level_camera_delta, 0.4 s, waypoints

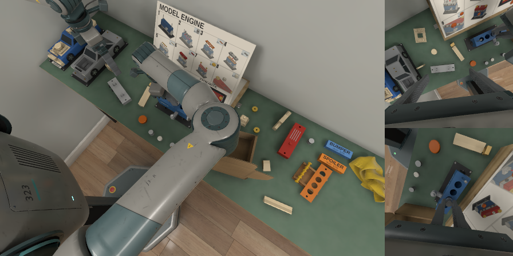R -121 737 401, 20 98 -5, 25 0 97, 21. L -367 606 510, 0 100 0, 63 0 -78, 128. Base. Camera 1698, -6 94 35, 100 7 0

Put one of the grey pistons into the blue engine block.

R500509500500500500479 L500500500500500500500
